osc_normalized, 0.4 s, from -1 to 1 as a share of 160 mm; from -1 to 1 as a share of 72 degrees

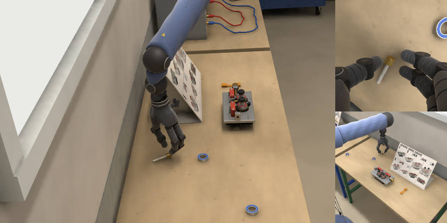R 863 -96 52, -8 -2 -100, -67 74 4, 29, tips 0 -27 177, 15 25 178, -15 25 179. Base. Camera 829 1416 1124, 2 -85 -52, -100 3 -8

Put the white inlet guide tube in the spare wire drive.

[-0.002, 0.000, -0.145, 0.000, 0.000, 0.000, 0.61, 0.000, 0.000, 0.000, 0.000, 0.000, 0.000, 0.000, 0.000, 0.000, 0.000, 0.000, 0.000]
